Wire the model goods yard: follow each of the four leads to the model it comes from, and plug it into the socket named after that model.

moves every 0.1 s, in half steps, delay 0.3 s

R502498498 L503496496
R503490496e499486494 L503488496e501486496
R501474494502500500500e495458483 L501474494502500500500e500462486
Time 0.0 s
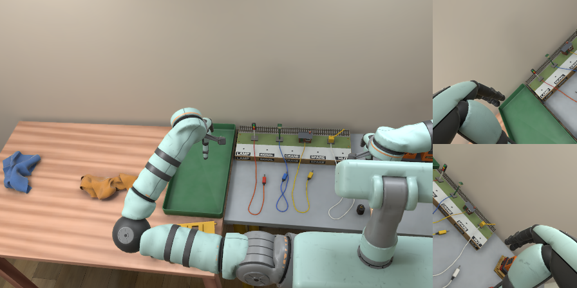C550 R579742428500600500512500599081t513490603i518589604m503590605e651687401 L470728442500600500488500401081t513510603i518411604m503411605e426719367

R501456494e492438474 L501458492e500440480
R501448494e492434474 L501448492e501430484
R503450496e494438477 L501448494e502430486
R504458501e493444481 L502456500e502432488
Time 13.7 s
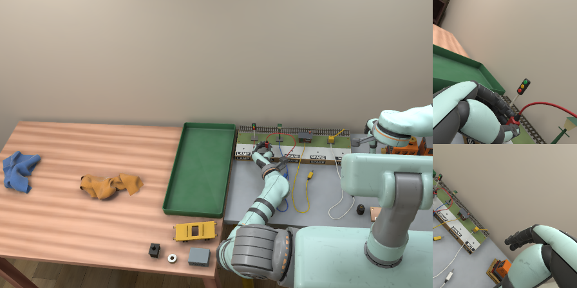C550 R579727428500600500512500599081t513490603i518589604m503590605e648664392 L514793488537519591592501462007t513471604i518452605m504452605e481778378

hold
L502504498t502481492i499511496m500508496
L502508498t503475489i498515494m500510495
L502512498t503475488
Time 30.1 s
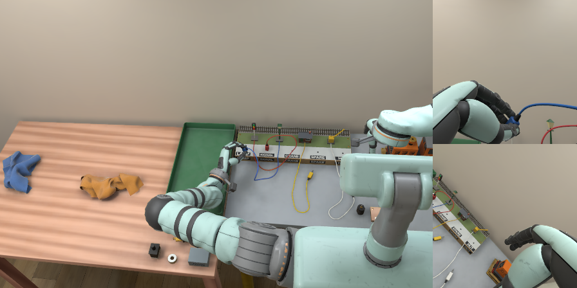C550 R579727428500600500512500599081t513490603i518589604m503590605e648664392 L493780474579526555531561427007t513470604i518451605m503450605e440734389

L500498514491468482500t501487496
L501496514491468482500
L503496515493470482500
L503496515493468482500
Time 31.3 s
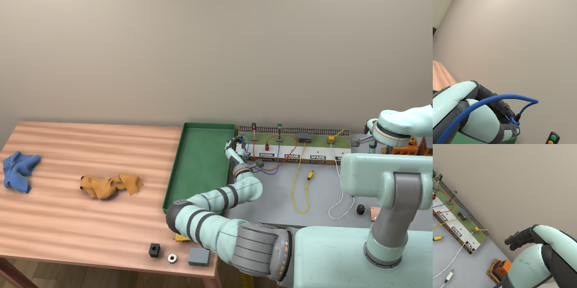C550 R579727428500600500512500599081t513490603i518589604m503590605e648664392 L491782486533515593591522464007t513471605i517451605m504450605e451749393

L506520503497472483500i499509497m500504498
L504518501498476487500i499508497
L504512501499484492500
L502510498
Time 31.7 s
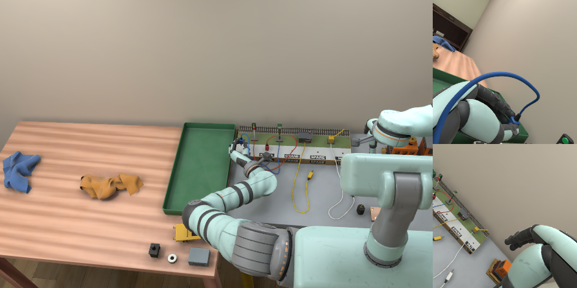C550 R579727428500600500512500599081t513490603i518589604m503590605e648664392 L492787488512516598599507487008t513471604i518451606m504450606e461755397

L500506498
L500500498498500500500
hold
hold
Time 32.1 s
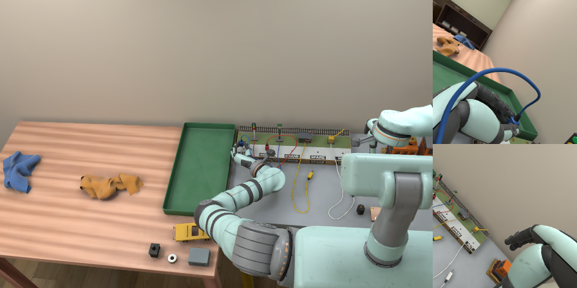C550 R579727429500600500512500599081t513490603i518589604m503590605e648664392 L492790489501516599600500499007t513470604i517451606m504450605e468759398

hold
L506498503502500502500
L509500506501500504500
L507500505499500504500
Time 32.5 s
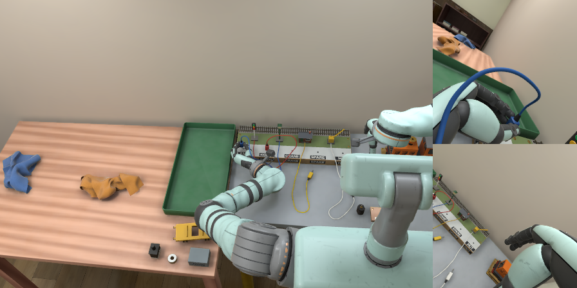C550 R579727428500600500512500599081t513490603i518589604m503590605e648664392 L492791489501517599600500499007t513470604i517451606m504450605e468759398

L506500503
L504502501
L500504498
L500508498
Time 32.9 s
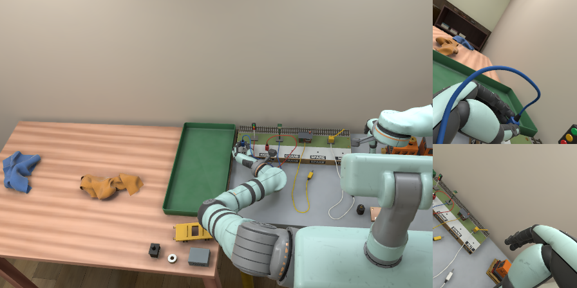C550 R579727429500600500512500599081t513490603i518589604m503590605e648664392 L493792491501517599600502499007t513470604i517451606m504450605e470759399

L500510498
L500506498
hold
hold
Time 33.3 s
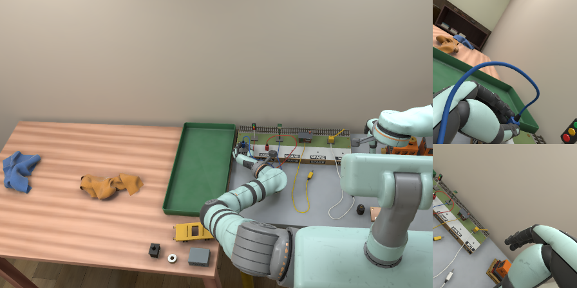C550 R579727428500600500512500599081t513490603i518589604m503590605e648664392 L493794491501517599600502499007t513470604i517451605m504450605e471760399

Lt501487496
Lt501484495i499510497m500505498
L502504498t502476489i499516493m500508496
L502508498t503473487i499519491m500510495
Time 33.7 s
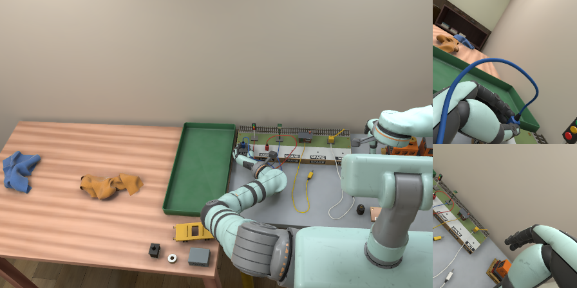C550 R579727428500600500512500599081t513490603i518589604m503590605e648664392 L493794491501517599600502499007t513470604i517451606m504450605e472760399

L503510496t503473487i500520491
L503512496
L502514498e511500504
L504516499
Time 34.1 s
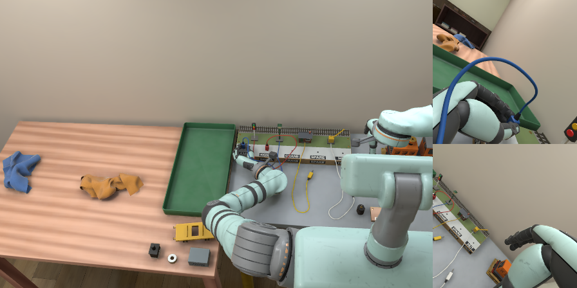C550 R579727428500600500512500599081t513490603i518589604m503590605e648664392 L494796491501517599600502499006t514469604i518451606m504450605e473761399

L506516499
L506514499
hold
L505512497
